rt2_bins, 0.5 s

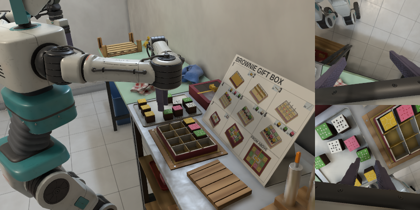R 426 -276 74, 0 -1 -100, -91 -41 0, 43. L 330 290 237, 0 0 -100, 0 100 0, 128. Base. Camera -307 -999 620, 62 64 -47, 69 -72 -8

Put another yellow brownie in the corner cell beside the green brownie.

0 138 191 126 129 128 199 163 128 128 128 128 128 128 0 128 128 128
